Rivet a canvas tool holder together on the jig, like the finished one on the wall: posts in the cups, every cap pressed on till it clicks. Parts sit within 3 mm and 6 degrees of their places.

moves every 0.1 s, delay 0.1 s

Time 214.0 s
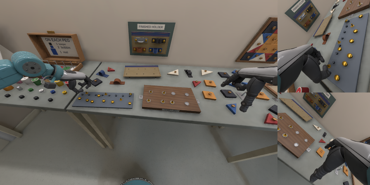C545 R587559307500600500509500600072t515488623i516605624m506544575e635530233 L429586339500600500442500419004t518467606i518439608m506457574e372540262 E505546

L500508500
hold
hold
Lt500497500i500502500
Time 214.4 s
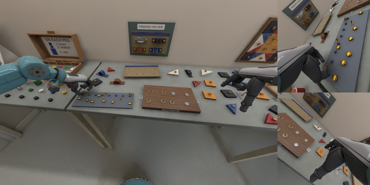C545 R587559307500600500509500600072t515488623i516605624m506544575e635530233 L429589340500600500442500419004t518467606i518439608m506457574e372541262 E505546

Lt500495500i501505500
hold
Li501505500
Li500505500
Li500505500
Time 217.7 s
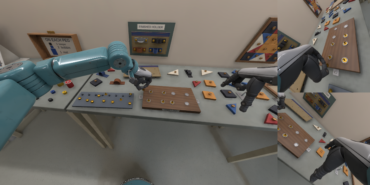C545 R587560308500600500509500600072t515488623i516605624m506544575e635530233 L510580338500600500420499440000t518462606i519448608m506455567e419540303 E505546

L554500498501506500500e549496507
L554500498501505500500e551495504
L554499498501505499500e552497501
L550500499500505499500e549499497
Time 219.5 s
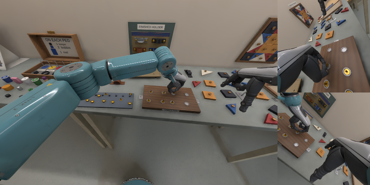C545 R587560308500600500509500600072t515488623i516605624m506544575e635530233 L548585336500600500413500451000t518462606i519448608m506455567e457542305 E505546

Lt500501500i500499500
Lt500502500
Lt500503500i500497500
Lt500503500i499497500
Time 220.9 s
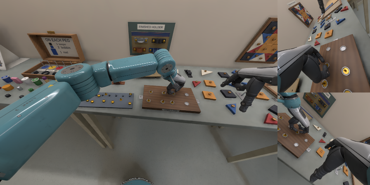C545 R587560308500600500509500600072t515488623i516605624m506544575e635530233 L548586336500600500413500451004t517467607i518439608m506457574e457543305 E505546

L488489499
L473491497
L459497495e457498505
L451500495
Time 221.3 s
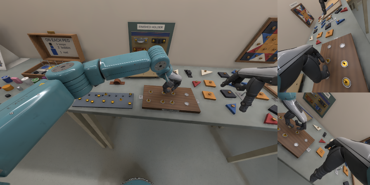C545 R587560308500600500509500600072t515488623i516605624m506544575e635530233 L540583336500600500413500451004t517467607i518439608m506457574e451542306 E505546

L450500495
L450501494
L449501494
L449500494e452499488
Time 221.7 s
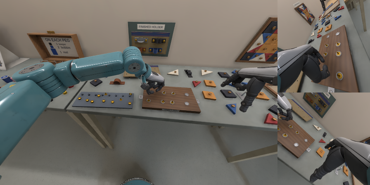C545 R587559307500600500509500600072t515488623i516605624m506544575e635530233 L519583333501600501413501451004t517467607i518439608m506457574e429542306 E505546

L450500494
L450500494
L450501494
L451500495
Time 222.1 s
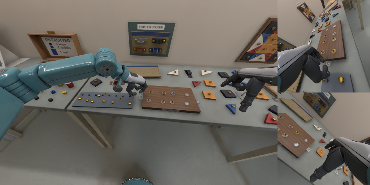C545 R587560308500600500509500600072t515488623i516605624m506544575e635530233 L497583331501600500413501451004t517467607i518439608m506457574e409543299 E505546

L454500495
L465501496
L477501498
L488500499e493496494
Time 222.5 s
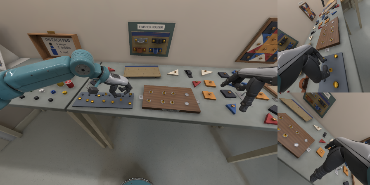C545 R587560308500600500509500600072t515488623i516605624m506544575e636530233 L480584329501600500413501451004t517467607i518439608m506457574e393544289 E505546

hold
hold
hold
hold
hold
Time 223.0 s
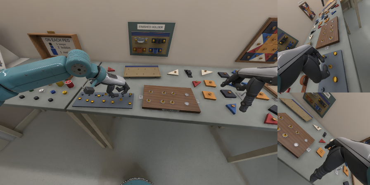C545 R587560308500600500509500600072t515488623i516605624m506544575e635530233 L478583328500600500413500451004t517467607i518439608m506457574e391543288 E505546

hold
L501505500500503500500
L502511499500505500500
L502514499500504500500
L501513499
L500508500
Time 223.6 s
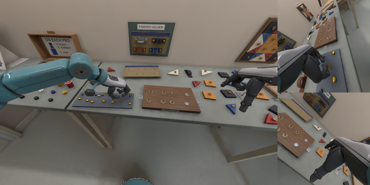C545 R587560308500600500509500600072t515488623i516605624m506544575e635530233 L479587328500600500410500456004t517467607i518439608m506457574e392544288 E505546

hold
hold
Lt500498500i500503500
Lt500495500i500505500
hold
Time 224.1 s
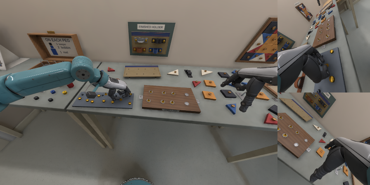C545 R587560308500600500509500600072t515488623i516605624m506544575e635530233 L479589328500600500410500456003t518467607i518440608m506457574e392545288 E505546

Li501505500
Li501505500
Lt500499500i501505500
Lt500498500i500501500
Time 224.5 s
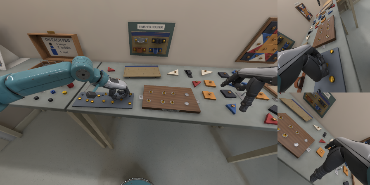C545 R587560308500600500509500600072t515488623i516605624m506544575e635530233 L479589328500600500410500456000t518462607i519446608m506457574e392545288 E505546

Lt500500499i500502499
Lt500499498i500503498m500500497
hold
Lt501498499m500500497
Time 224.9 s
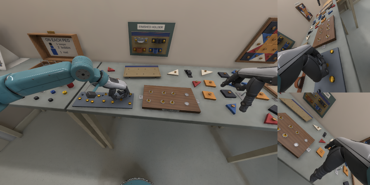C545 R587560308500600500509500600072t515488623i516605624m506544575e635530233 L479589328500600500410500456000t517462606i519448608m506457574e392545288 E505546

Lm500500497
Lm500500497
L500498500
L501490500
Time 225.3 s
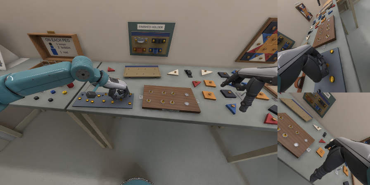C545 R587560308500600500509500600072t515488623i516605624m506544575e635530233 L479589328500600500410500456000t518463606i519448608m507456569e392545288 E505546

L505481499
L521479498
L537482496
L548489495500501500500e536492525
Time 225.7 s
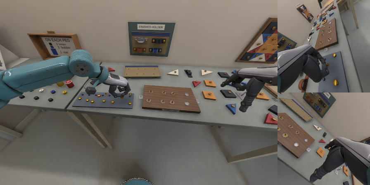C545 R587560308500600500509500600072t515488623i516605624m506544575e636530233 L482583328500600500410500456000t518462606i519448608m507457568e394543290 E505546

L552496495e541494525
L553499494e545497523
L553500494e546499519
L554500495e548498516
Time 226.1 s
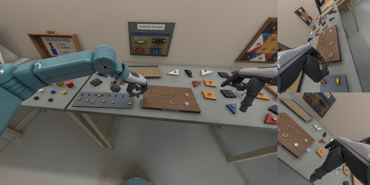C545 R587559307500600500509500600072t515488623i516605624m506544575e635530233 L504580325500600500410500457000t518462606i519448608m507457568e411541300 E505546

L554500494500501500500e549498513
L553501494e550498509
L553500494501501499500e550498505
L553499494501501499500e550498501
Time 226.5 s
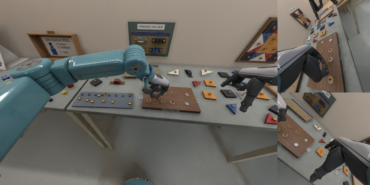C545 R587559307500600500509500600072t515488623i516605624m506544575e635530233 L526580323499600499410499457000t518462606i519448608m507457568e433539306 E505546

L553500495e551498498
L552500495t500497498m500500499e551496494
L549501494e547489491
L537502496501501499500m500499498e535490492
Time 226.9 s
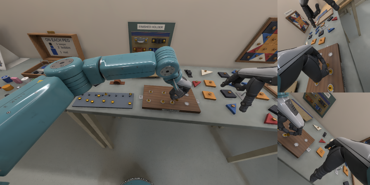C545 R587560308500600500509500600072t515488623i516605624m506544575e635530233 L549580321499600499409499458000t518462606i519448608m507456568e455538306 E505546

L523505498
L510504500t500498499
L503501500
Lm500501501
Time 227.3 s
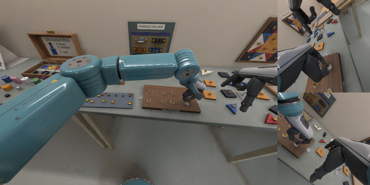C545 R587559307500600500509500600072t515488623i516605624m506544575e635530233 L560581319500600500409500459000t518462606i519448608m507455566e466536303 E505546

hold
hold
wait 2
L499505501
L498511502
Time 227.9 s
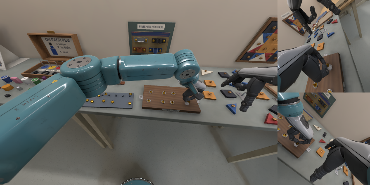C545 R587559307500600500509500600072t515488623i516605624m506544575e635530233 L560581320500600500409500459000t518462606i519448608m507456567e466536303 E505546

L498512501
L499509501
L500505500t500499500i500501500
Lt500501500i500499500
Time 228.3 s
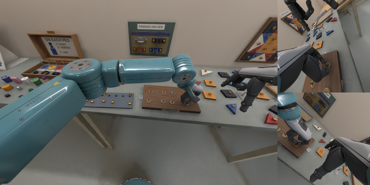C545 R587559307500600500509500600072t515488623i516605624m506544575e635530233 L560585320500600500409500459000t518462606i519448608m507456567e465539303 E505546

Lt500502500i500498500
Lt500503500i500497500
Lt500504500i499494500m500500501
Lt500504500i499493500m500500502
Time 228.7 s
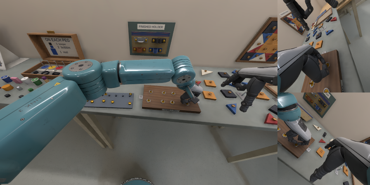C545 R587559307500600500509500600072t515488623i516605624m506544575e635530233 L560586320500600500409500459000t518464606i519446608m507456567e465539303 E505546

Lt500502500m500500505
Lm500500505
Lm500501503
Lm499500502
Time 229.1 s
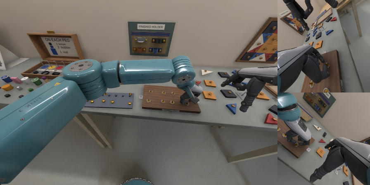C545 R587559307500600500509500600072t515488623i516605624m506544575e635530233 L560586320500600500409500459004t518467606i518440608m507457572e465539303 E505546

hold
Lm500499501
hold
Lm500500501
L499499500
L493494501500499500500
L484490503500497500500
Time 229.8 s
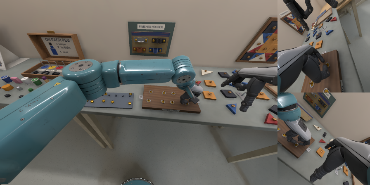C545 R587559307500600500509500600072t515488623i516605624m506544575e635530233 L560586320500600500409500459004t518467606i518439608m506457574e465539303 E505546

L468492506500495500500
L453497509500492500500e455494509
L444500510499491500500e448495507
L443500509499490500500
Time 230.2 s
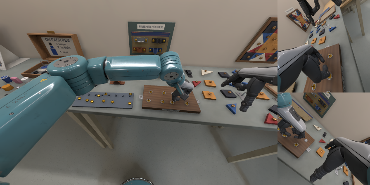C545 R587559307500600500509500600072t515488623i516605624m506544575e635530233 L547583322500600501412501452004t518467606i518439608m506457574e452537306 E505546

L443501509500490501500
L443501510500491501500
L444500510499491501500e450498492
L444500510499491501500e451497488
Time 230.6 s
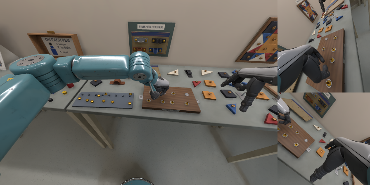C545 R587560308500600500509500600072t515488623i516605624m506544575e635530233 L523583326501600501420501440004t518467606i518439608m506457574e430537306 E505546

L444500509500490500500e451498484
L443501509500490500500
L443501510499491501500
L444500510499491501500
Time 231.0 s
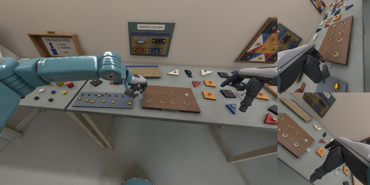C545 R587560308500600500509500600072t515488623i516605624m506544575e635530233 L499584331501600501429501429004t518467606i518439608m506457574e409537299 E505546

L444500510500491501500
L444500509500490500500e463498471
L445500509500490500500
L447500509500491500500
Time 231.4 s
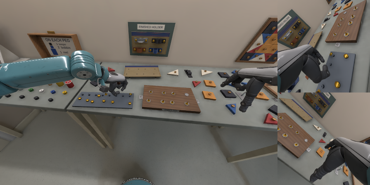C545 R587560308500600500509500600072t515488623i516605624m506544575e635530233 L474584335500600500440500420004t518467606i518439608m506457574e391537288 E505546

L458500508500493501500
L471500506500495501500
L486500503
L495500501
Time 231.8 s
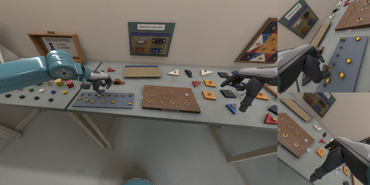C545 R587560308500600500509500600072t515488623i516605624m506544575e635530233 L456584338500600500448500414004t518467606i518439608m506457574e382537278 E505546

hold
hold
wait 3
L502502500500504500500
L504505499500508500500
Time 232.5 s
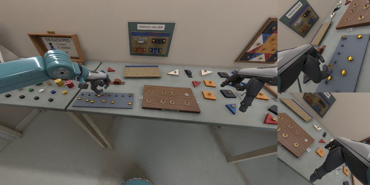C545 R587560308500600500509500600072t515488623i516605624m506544575e635530233 L455584338500600500449500414004t518467606i518439608m506457574e381537277 E505546

L503508499500507500500
L502509500500505500500
L501510500
L501509500
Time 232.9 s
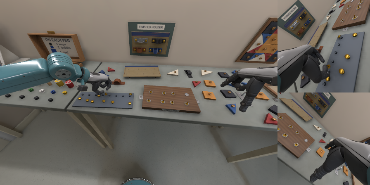C545 R587560308500600500509500600072t515488623i516605624m506544575e635530233 L456587338500600500441500419004t518467606i518439608m506457574e381539277 E505546

L500506499
hold
L500500500
Lt500498500i500503500
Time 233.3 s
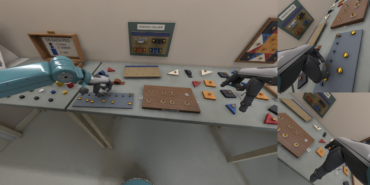C545 R587560308500600500509500600072t515488623i516605624m506544575e635530233 L456589338500600500441500420004t518467606i518439608m506457574e381540277 E505546

Lt500495500i500505500
L500500500
Li501505500
Li501505500
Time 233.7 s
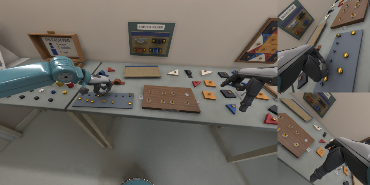C545 R587560308500600500509500600072t515488623i516605624m506544575e635530233 L456589338500600500441500420000t518463606i518443608m506457574e381540277 E505546

Lt500499500i501505500
Lt500498500
Lt500501499i500501499
Lt500499498i500502498m500500497
